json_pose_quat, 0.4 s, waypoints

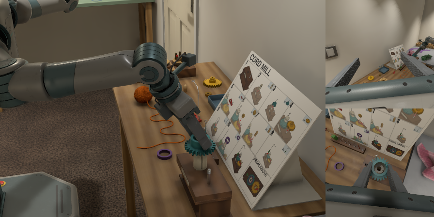R 623 -752 170, 48 12 -87, 25 -97 0, 46. L 499 158 469, 68 -73 -7, -72 -68 12, 128. Base. Camera 345 -1625 727, 19 87 -46, 98 -22 -2
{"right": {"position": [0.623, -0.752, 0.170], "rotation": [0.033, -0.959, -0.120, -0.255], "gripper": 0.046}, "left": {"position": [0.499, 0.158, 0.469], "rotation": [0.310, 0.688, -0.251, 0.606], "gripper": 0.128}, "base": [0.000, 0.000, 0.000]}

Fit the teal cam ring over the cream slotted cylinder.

{"right": {"position": [0.624, -0.751, 0.162], "rotation": [0.031, -0.958, -0.120, -0.258], "gripper": 0.038}, "left": {"rotation": [0.311, 0.687, -0.251, 0.607]}}
